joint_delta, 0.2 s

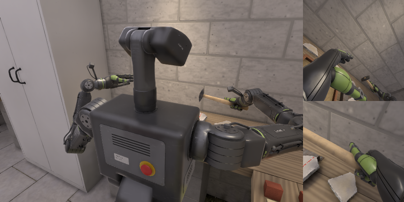R joints 79 47 -78 81 76 -45 38, 647 -204 114, 9 38 -92, 99 5 12, 0, tips 64 97 77, 22 34 65, 6 35 57, -11 33 52, -28 42 69. L joints 6 40 43 127 92 -68 74, 406 315 322, 35 -94 0, -93 -35 6, 96, tips 15 12 123, 21 -106 124, 4 -106 125, -13 -107 122, -28 -104 102. Torso joints 343. Base. Camera -376 -230 603, 81 43 -41, 46 -89 -2

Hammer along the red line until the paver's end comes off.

R515531548550557491537500t500499502i500501496m500502499r500501497l500500498 L499499501501500500499500 T501 B500500500
